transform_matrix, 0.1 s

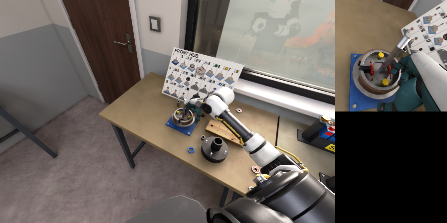R 463 -387 75, -1 17 -98, 100 1 -1, 43, tips 15 7 124, 15 86 125, 6 44 75, -10 40 66, -21 39 60. Base. Head -27 46. Camera 67 -42 653, 61 -31 -73, -45 -89 0
matrix: -0.013 1.000 -0.008 0.463 0.985 0.014 0.173 -0.387 0.173 -0.006 -0.985 0.075; gripper: 0.043; thumb: 0.015 0.007 0.124; index: 0.015 0.086 0.125; middle: 0.006 0.044 0.075; ring: -0.010 0.040 0.066; little: -0.021 0.039 0.060
base: 0.000 0.000 0.000
head: -0.472 0.804

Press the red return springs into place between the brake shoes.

matrix: -0.012 1.000 -0.012 0.463 0.985 0.014 0.173 -0.388 0.173 -0.009 -0.985 0.074; gripper: 0.042; thumb: 0.015 0.007 0.125; index: 0.015 0.086 0.126
